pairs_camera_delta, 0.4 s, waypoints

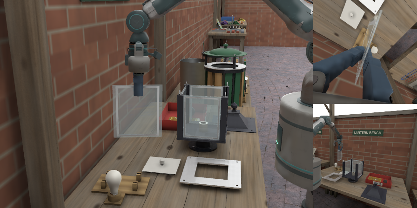R -65 -41 1235, -2 96 29, 7 29 -95, 3. Base. Camera 684, -1 -96 -29

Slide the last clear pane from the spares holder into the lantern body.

position x=+110 y=-116 z=+53 rotation rx=-0.3 ry=-19.6 rz=-5.2 grip=-3 | base forward=+0 left=+0 turn_left=+0.0
